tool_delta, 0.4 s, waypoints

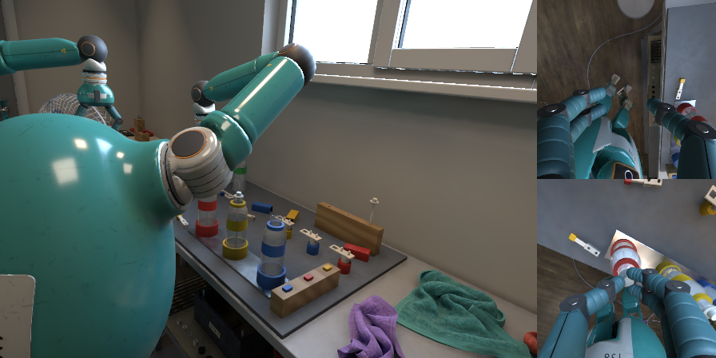R -162 296 920, 6 100 -2, 94 -6 -32, 1, tips 0 -10 145, 12 8 146, -12 8 146. L -477 205 918, -1 100 0, 84 1 54, 51, tips 0 34 145, 12 -33 147, -12 -33 146. Base. Camera 510, 2 31 95, 100 -8 0

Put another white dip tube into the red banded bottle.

R500500500500500500525t500489500i500514500m500514500 L500500500500500500501t500500500i500499500m500500500 B500500500
